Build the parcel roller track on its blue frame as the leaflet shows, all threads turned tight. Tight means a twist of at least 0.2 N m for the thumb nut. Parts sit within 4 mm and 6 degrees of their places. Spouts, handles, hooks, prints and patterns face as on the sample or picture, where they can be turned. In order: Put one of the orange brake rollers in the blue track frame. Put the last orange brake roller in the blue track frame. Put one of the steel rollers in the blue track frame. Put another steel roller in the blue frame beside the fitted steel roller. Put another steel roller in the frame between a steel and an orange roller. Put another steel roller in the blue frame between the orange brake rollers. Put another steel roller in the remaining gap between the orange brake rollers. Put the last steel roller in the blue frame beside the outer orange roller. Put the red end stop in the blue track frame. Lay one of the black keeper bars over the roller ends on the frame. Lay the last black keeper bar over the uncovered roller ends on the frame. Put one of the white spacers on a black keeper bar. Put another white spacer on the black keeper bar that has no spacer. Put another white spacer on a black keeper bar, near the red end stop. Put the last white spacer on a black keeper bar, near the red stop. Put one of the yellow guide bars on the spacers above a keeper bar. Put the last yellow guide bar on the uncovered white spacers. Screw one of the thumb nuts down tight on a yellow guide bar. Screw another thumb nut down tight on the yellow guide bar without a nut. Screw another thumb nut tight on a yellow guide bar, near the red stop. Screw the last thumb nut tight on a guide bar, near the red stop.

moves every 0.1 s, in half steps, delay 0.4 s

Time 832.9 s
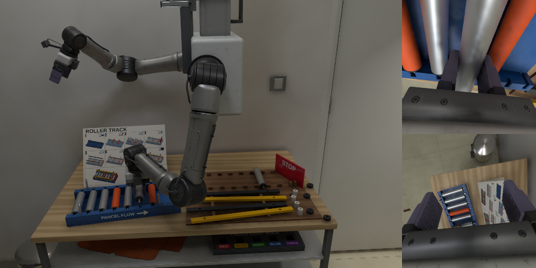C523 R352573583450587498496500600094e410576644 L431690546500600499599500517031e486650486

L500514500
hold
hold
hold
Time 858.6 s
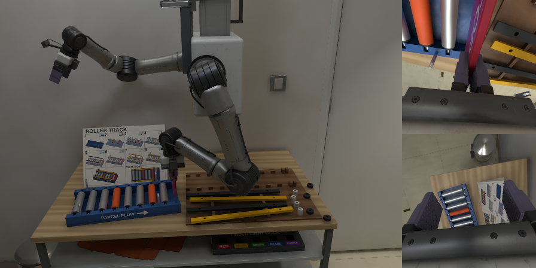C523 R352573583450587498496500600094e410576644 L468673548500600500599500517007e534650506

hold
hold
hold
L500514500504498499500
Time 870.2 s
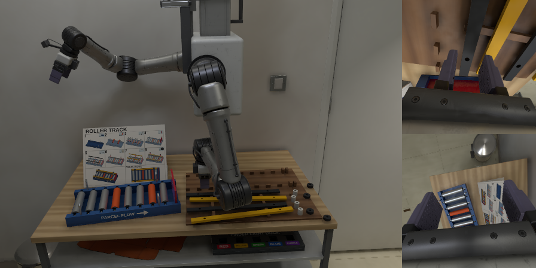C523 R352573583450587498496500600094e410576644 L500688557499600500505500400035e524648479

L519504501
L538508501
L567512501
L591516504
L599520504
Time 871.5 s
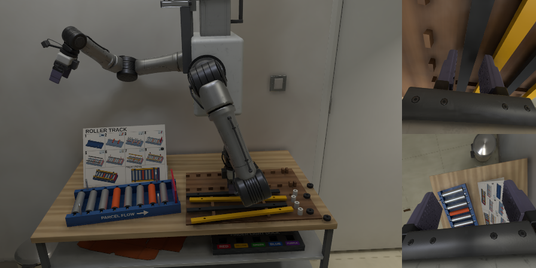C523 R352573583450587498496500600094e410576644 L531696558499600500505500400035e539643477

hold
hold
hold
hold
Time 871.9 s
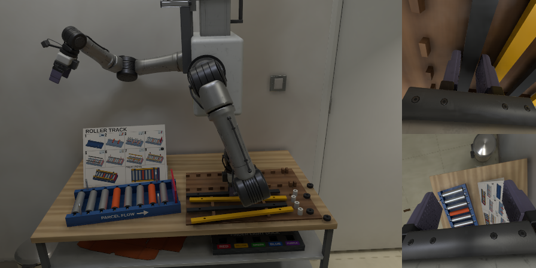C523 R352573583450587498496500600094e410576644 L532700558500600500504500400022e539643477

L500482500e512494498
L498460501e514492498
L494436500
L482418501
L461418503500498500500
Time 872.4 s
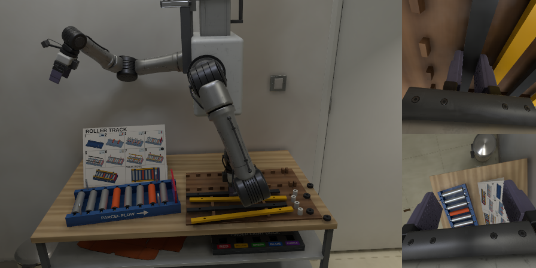C523 R352573583450587498496500600094e410576644 L531700558500600500504500400021e538644477

L442430507
L419452509500498500500
L403472510500496500500
L395488511
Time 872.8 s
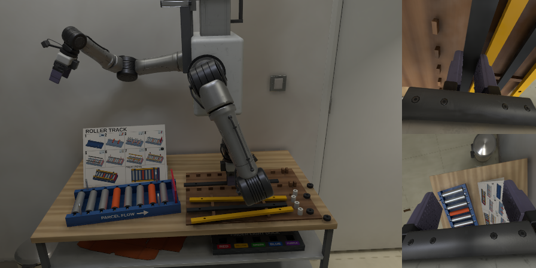C523 R352573583450587498496500600094e410576644 L529685558500600500504500400021e541642477

L393496511499496502500e444528536
L393498513499496502500e444524537
L395498512500496500500
L395500511
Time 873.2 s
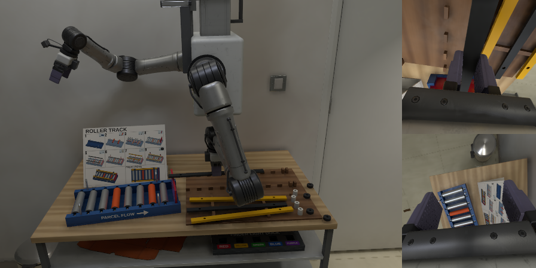C523 R352573583450587498496500600094e410576644 L510676560501600500506500400021e534647483

L392500509501496502500
L395500511e433512533
L395500511500496500500e433508535
L395498511500496500500e431504533
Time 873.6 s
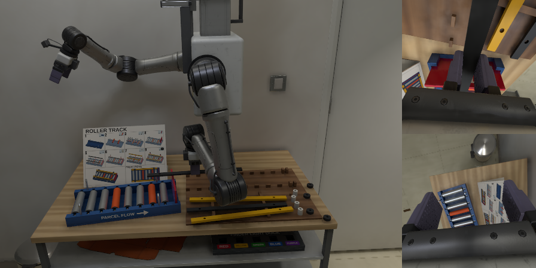C523 R352573583450587498496500600094e410576644 L487675563500600500509500400021e521652490

L393498511e428500532
L395500511501496502500e428496532
L395500511e428492530
L395498511500496500500e428488530
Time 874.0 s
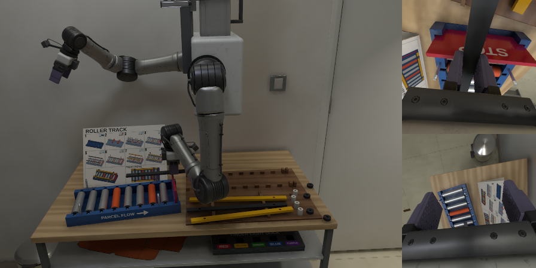C523 R352573583450587498496500600094e410576644 L464675565500600500512500401021e506654497

L395498511e426484531
L395498511501498502500e427480528
L397498512501496502500e427478528
L405498510e435476526
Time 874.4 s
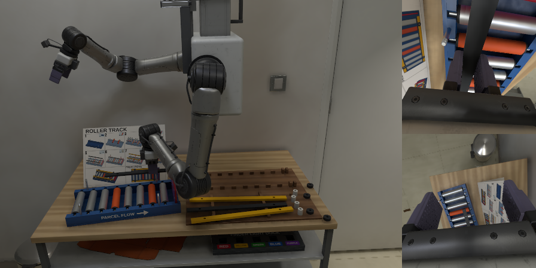C523 R352573583450587498496500600094e410576644 L441675567500600500514500401021e490654504

L419500508501498502500
L445500506501498502500
L470500503
L488498502
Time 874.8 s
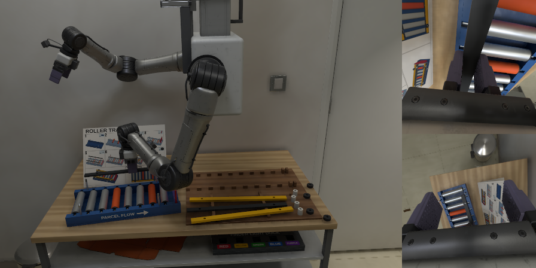C523 R352573583450587498496500600094e410576644 L419675570500600500516500401021e474650511

hold
L500500500
hold
hold
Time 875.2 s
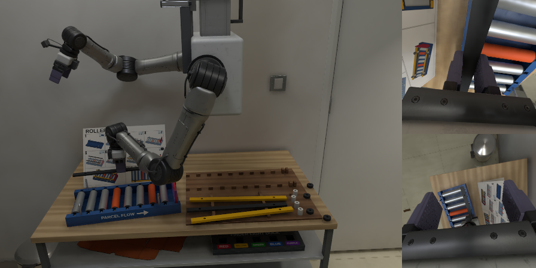C523 R352573583450587498496500600094e410576644 L408675571500600500517500402021e465646514

hold
L500516500
L500530500
L500534500
L500530500
L499528498
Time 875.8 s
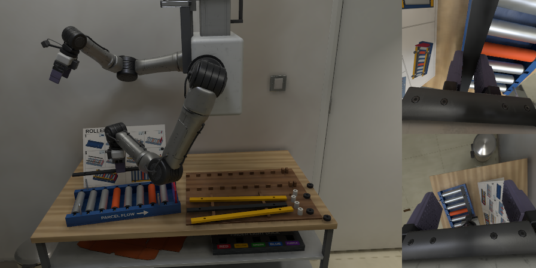C523 R352573583450587498496500600094e410576644 L408675571499600500517500402021e465645514

L500524500
L500514500
L500504500
hold
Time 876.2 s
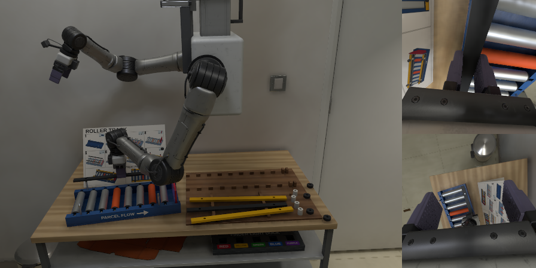C523 R352573583450587498496500600094e410576644 L408683571500600500517500402021e466646514

hold
L500510500
L500520500
L500530500
L500532500
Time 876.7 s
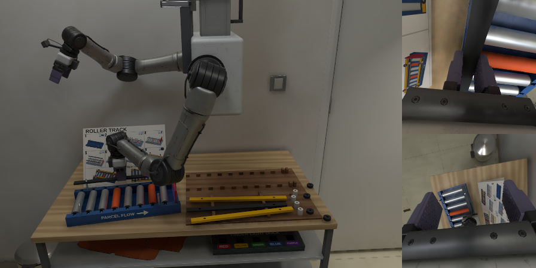C523 R352573583450587498496500600094e410576644 L408685571499600500517500402021e466646514

L500526500
L500518500e505502509
L500510500
hold
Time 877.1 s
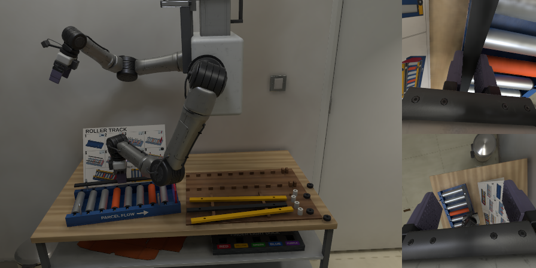C523 R352573583450587498496500600094e410576644 L408689571500600500517500402021e467646514

hold
hold
L500500500499500498511
hold
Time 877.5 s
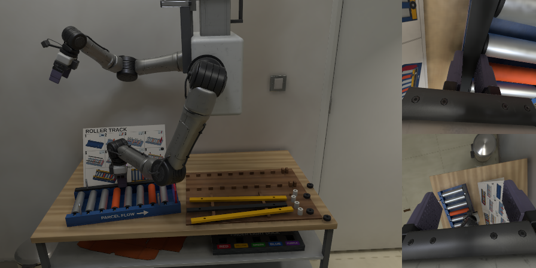C523 R352573583450587498496500600094e410576644 L408694571500600500517500402021e468647515

hold
hold
hold
L500500500
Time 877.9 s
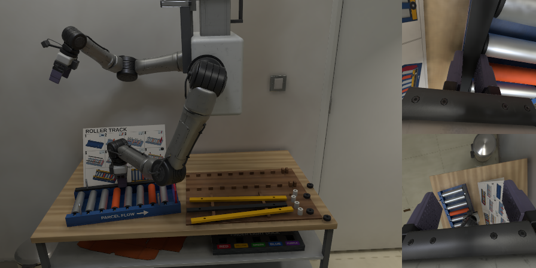C523 R352573583450587498496500600094e410576644 L408694571500600500517500402021e468647515

L500498500
L500482500
L504466499
L519458492
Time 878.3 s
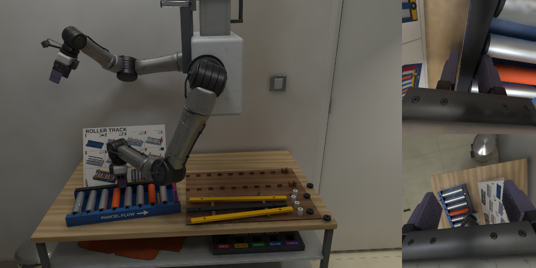C523 R352573583450587498496500600094e410576644 L408694571500600500517500402032e467647515

L540460482
L566470470500502500500
L585480462500504500500
L594484459e572524449
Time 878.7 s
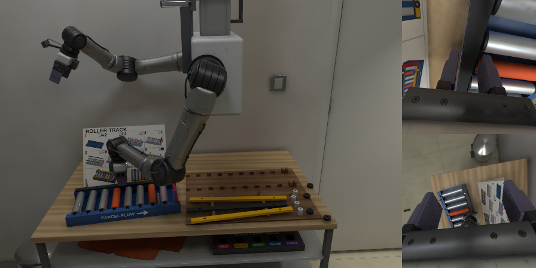C523 R352573583450587498496500600094e410576644 L408690571500600500517500402032e467646514

L596484459499504498504e575520451
L598484458e574512449
L596484457500504500500e574506447
L598486456500504500500e573502445
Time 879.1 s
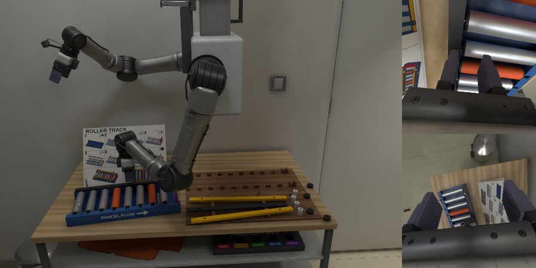C523 R352573583450587498496500600094e410576644 L421683565500600500516500401032e476650506

L598486458e573498445
L596486459499504498500e573492445
L596490459e573486443
L594496457e572480441
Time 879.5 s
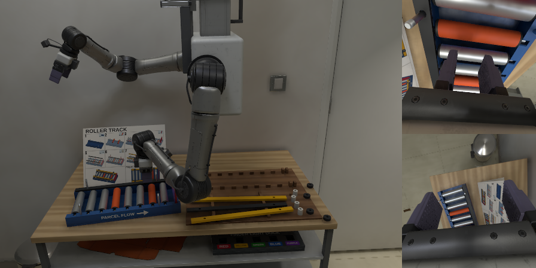C523 R352573583450587498496500600094e410576644 L441679556500600500513500401036e492653495

L592502458500504500500e572474441
L589512461e572466439
L589524461499504498500e569460438
L589534461
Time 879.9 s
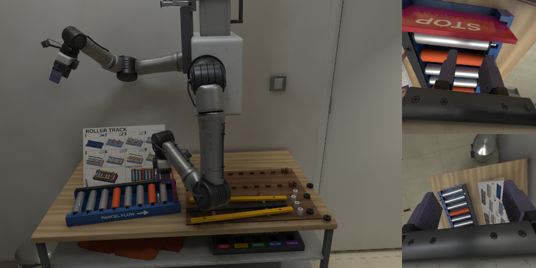C523 R352573583450587498496500600094e410576644 L463676547500600500511500401036e508652482

L589540461500502500500
L578538466500502500500
L563532473500504500500
L541522484
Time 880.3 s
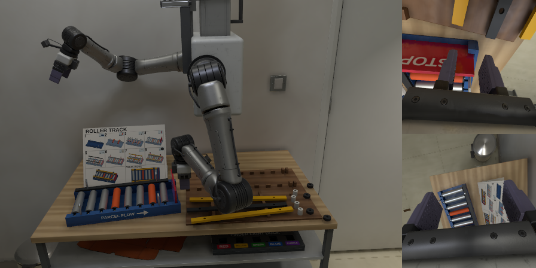C523 R352573583450587498496500600094e410576644 L482678538500600500509500400036e524644469

L522512491
L508504498
L502502499
hold
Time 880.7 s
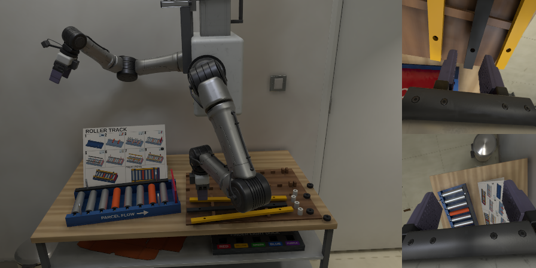C523 R352573583450587498496500600094e410576644 L499686531500600500507500400036e534635457

hold
hold
L517502501
L540508501
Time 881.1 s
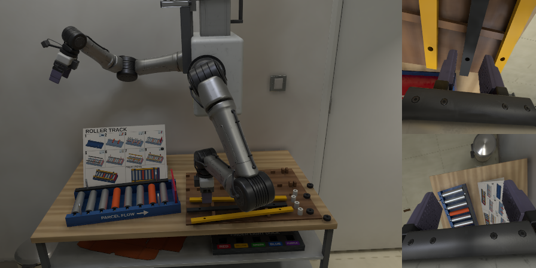C523 R352573583450587498496500600094e410576644 L502688530500600500506500400036e536633456

L570514502
L589518505e552472499
L598520506
L598520506
L576522502
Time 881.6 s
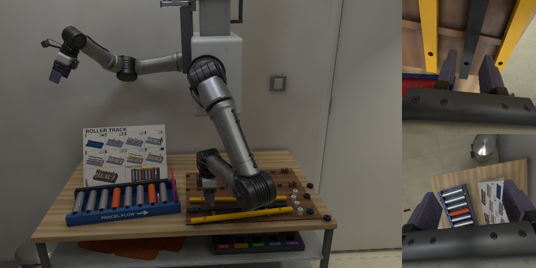C523 R352573583450587498496500600094e410576644 L506689530500600500506500400036e538632455

L551526502
L525528501
L507526502500500500479
L500518500
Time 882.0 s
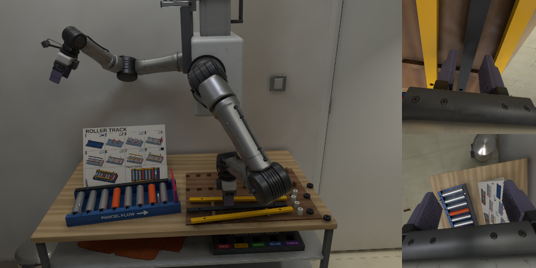C523 R352573583450587498496500600094e410576644 L526693531500600500506500400036e548626455

L498508501
hold
hold
hold
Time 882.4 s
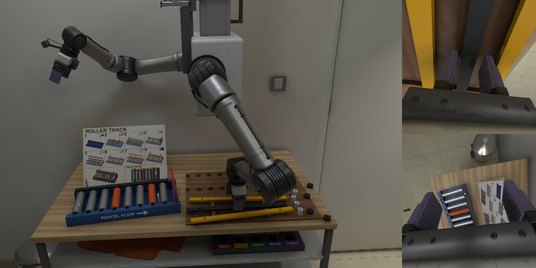C523 R352573583450587498496500600094e410576644 L533698531500600500506500400036e551625456

hold
hold
L500500500500500500493
L500500500500500500504
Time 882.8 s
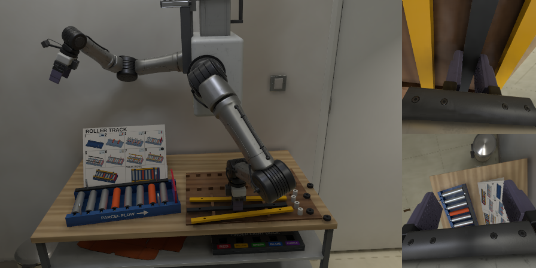C523 R352573583450587498496500600094e410576644 L533700531500600500506500400021e550625456

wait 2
L499482498
L499460498
L496436501
L487418506
L471416509
L453428510500498500500
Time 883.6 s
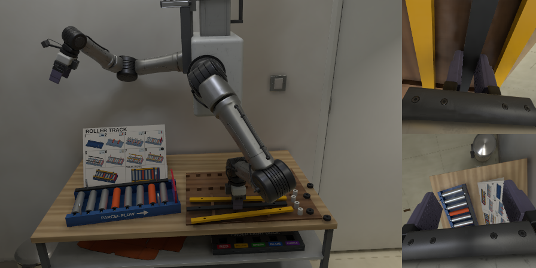C523 R352573583450587498496500600094e410576644 L533697531500600500506500400021e551625456

L427450515
L408472519498496501500e475548541
L397488518e464556546
L396496516500498500500
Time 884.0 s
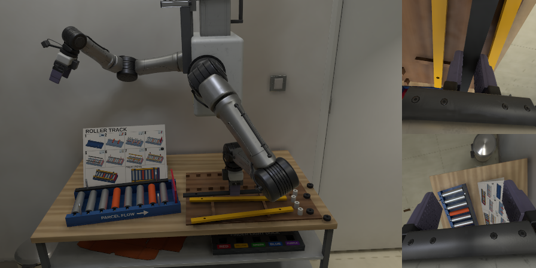C523 R352573583450587498496500600094e410576644 L529681532500600500506500400021e552623454

L395500511500498500500
L394500509500496500500
L395500506501496502500
L395500504e433536535
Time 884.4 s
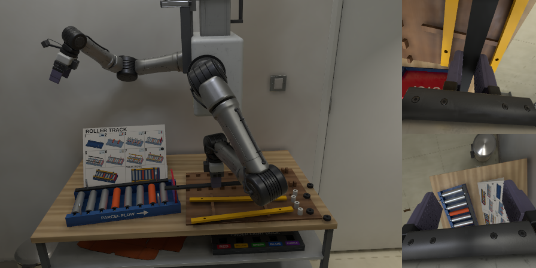C523 R352573583450587498496500600094e410576644 L509675536500600500508500400021e546632461

L395500498500498500500e433532533
L394498496500496500500e427528528
L395498492e425522520
L395500490501496502500e424516518
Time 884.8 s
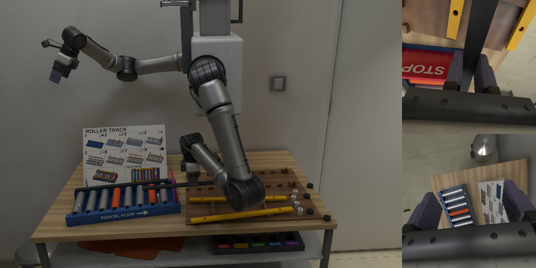C523 R352573583450587498496500600094e410576644 L486675537500600500511500401021e532642469

L397500485e427510513
L397498483500498500500e426506512
L398498478498496501500e428500509
L397500476e429496507
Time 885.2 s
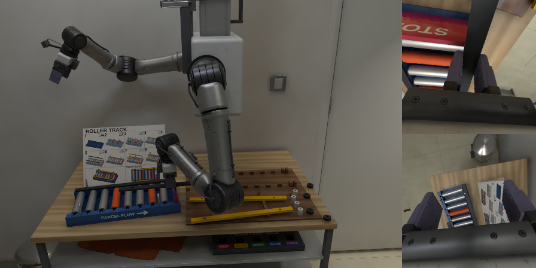C523 R352573583450587498496500600094e410576644 L463675536500600500513500401021e516649475

L398500472501498502500e430494504
L402498471501498502500e434492503
L414498471500496500500
L429500477
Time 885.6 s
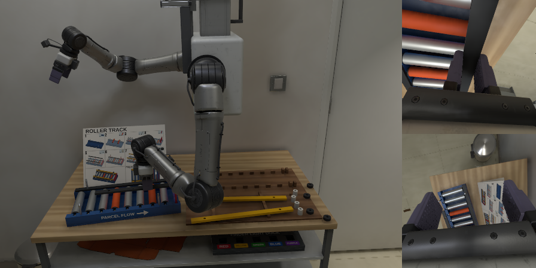C523 R352573583450587498496500600094e410576644 L441675532500600500515499401021e500650478

L454500485
L477498492
L491500498
hold
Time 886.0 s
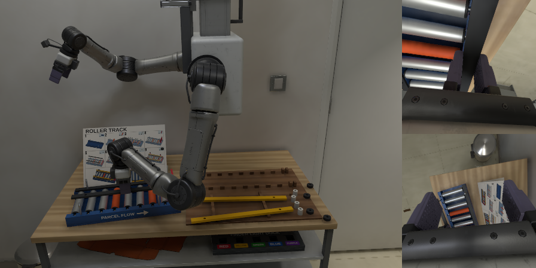C523 R352573583450587498496500600094e410576644 L421675526501600500517500402021e486648479

hold
hold
hold
hold
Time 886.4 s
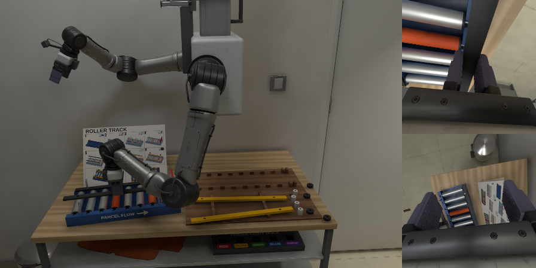C523 R352573583450587498496500600094e410576644 L416675525500600500517500402021e481647479

L499510498
L499522498501500502500
L502528499
L502526499
L500522500
L500522500e507504508
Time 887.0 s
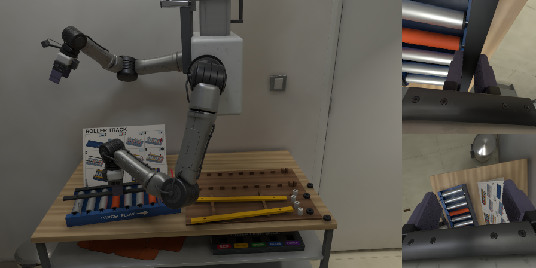C523 R352573583450587498496500600094e410576644 L415676525500600500517500402021e481647479

L500520500
L500518500
L500510500
hold
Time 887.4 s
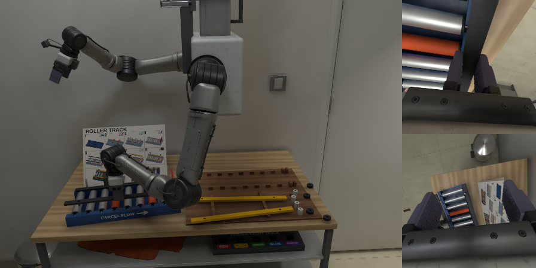C523 R352573583450587498496500600094e410576644 L416681525499600500517500402021e482647478

hold
hold
L500510500
L500520500
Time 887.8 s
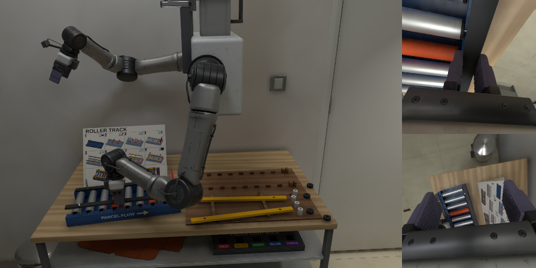C523 R352573583450587498496500600094e410576644 L416685524500600500517500402021e483648479

L500530500
L500532500
L500528500499500498500
L500518500
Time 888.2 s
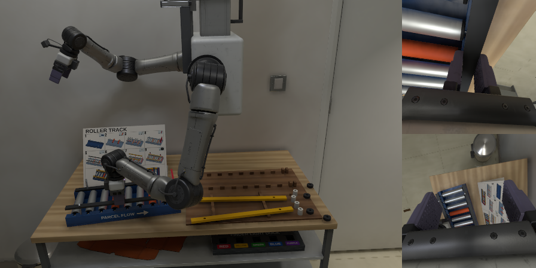C523 R352573583450587498496500600094e410576644 L416687525499600500517500402021e484648479

L500508500
L500502500
hold
hold
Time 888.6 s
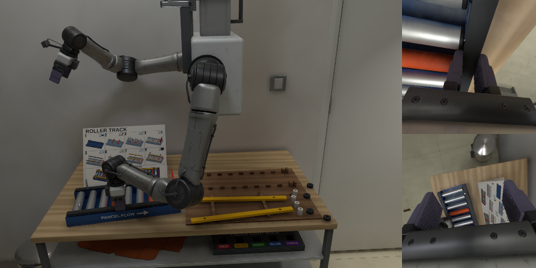C523 R352573583450587498496500600094e410576644 L416693525500600500517500402021e484648480

L500500500500500500511
hold
hold
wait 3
L500496500
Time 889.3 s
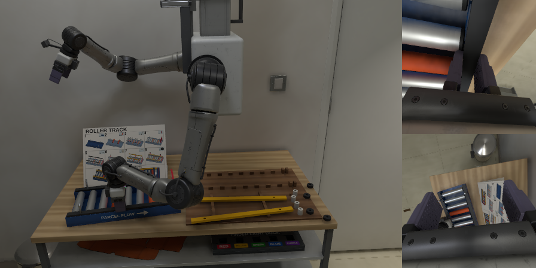C523 R352573583450587498496500600094e410576644 L416694525500600500517500402021e484648480

L500482500
L504466499
L523454499e515502494
L546452499
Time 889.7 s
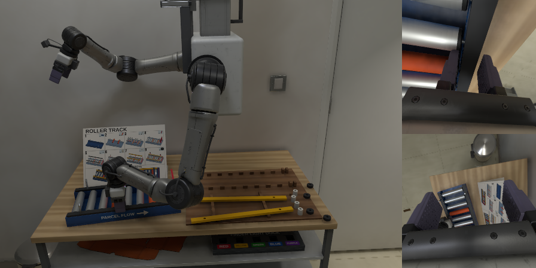C523 R352573583450587498496500600094e410576644 L416694525500600500517500402032e484648480

L573460499500498500500
L591468498
L602472499e576500475
L606476500e581496478
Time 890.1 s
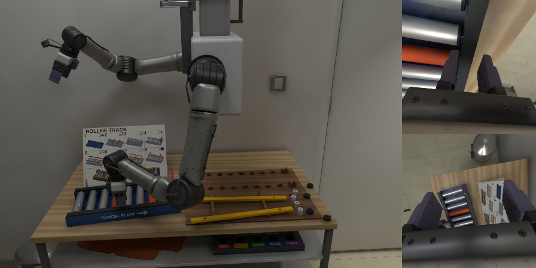C523 R352573583450587498496500600094e410576644 L419685525500600500517500402032e485648479

L606482500e582492475
L606488498e582486474
L606492498499498498500e584482475
L606498500500498500503e586476474
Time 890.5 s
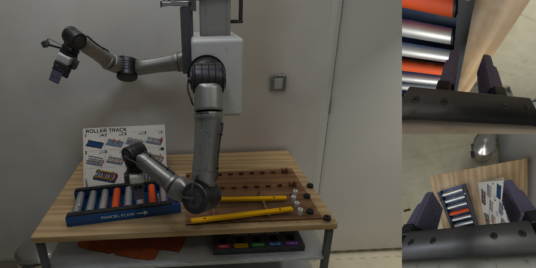C523 R352573583450587498496500600094e410576644 L439678524500600500518500402032e498648474

L606502500e586470472
L606506500e583462471
L606510498e581456472
L606512498499498498500e579452472
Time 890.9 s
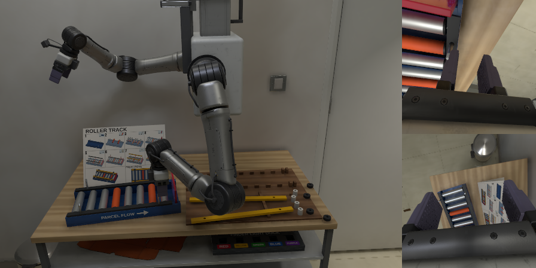C523 R352573583450587498496500600094e410576644 L462676524500600500519500402032e516645468

L606514500e576448473
L604514500e569444473
L604514498e565440474
L606514498e560440476
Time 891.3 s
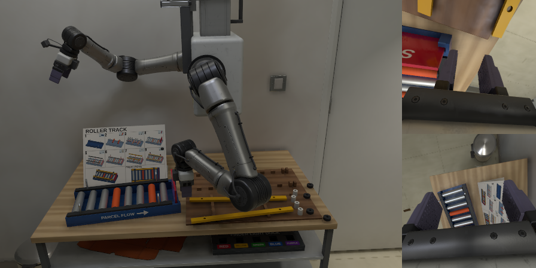C523 R352573583450587498496500600094e410576644 L485677524500600500519500402035e535637462

L606514500500498500500e554440480
L606516500e547444484
L604514500e544446487
L604514498e526456482
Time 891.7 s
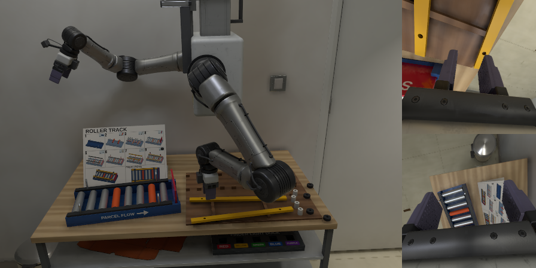C523 R352573583450587498496500600094e410576644 L508680524500600500520500402035e550625456

L606514498e499472475
L604514498e491484478
L604514498500498500500e494490485
L606514500e503490495
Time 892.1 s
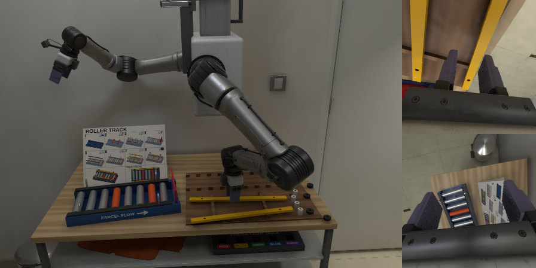C523 R352573583450587498496500600094e410576644 L531683523500600500521500402035e561613453

L606514500e504496501
L606514500e511498507
L604516498e508506512
L604514498501498498500e513504517
